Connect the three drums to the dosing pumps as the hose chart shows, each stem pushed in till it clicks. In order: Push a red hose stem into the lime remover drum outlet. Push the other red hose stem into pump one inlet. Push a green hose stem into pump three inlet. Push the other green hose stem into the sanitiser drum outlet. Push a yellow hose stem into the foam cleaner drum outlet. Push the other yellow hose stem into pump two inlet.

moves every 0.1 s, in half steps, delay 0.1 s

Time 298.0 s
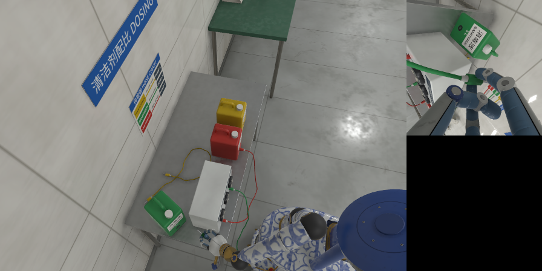C557 R478852332440562551449421535022t500528603i514502650m486503650e583771323

R495512502
R499504502
hold
hold
hold
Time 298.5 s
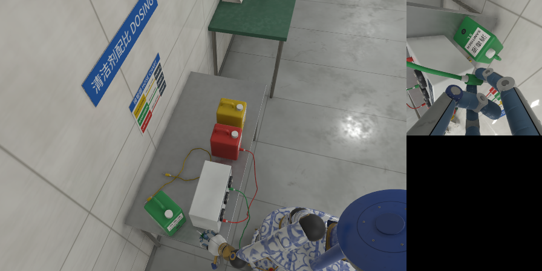C557 R478854332441564549447423536022t500528603i514502650m486503650e581772322

hold
hold
hold
hold
hold
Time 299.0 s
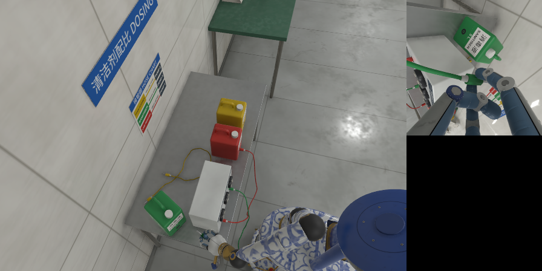C557 R478854333441564549447423536022t500528603i514502650m486503650e581772322

hold
hold
hold
hold
hold
